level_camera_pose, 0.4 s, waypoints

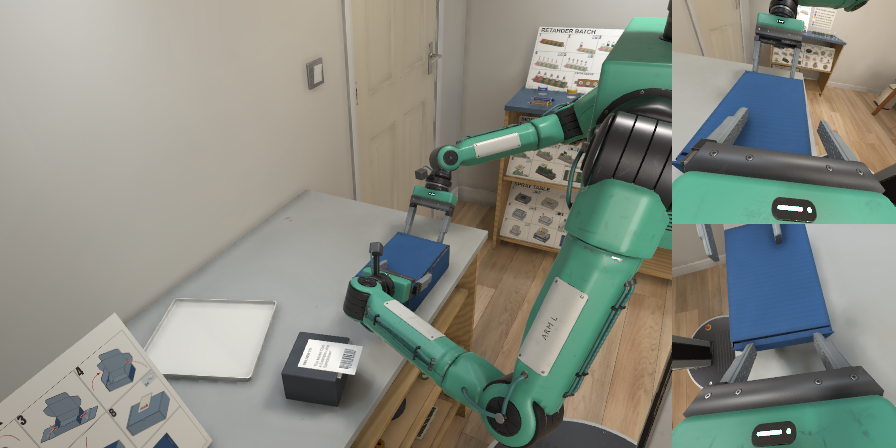R 179 753 1171, -33 80 -50, -83 1 56, 85. L 109 744 997, 51 30 81, 84 2 -54, 104. Base. Camera 1649, -4 52 86, 100 7 0
R545688543467580450417501556085 L527686499551530581584502446104 B500500500

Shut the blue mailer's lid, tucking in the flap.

R545691542466581452418499557085 L528689498551531580584501446107
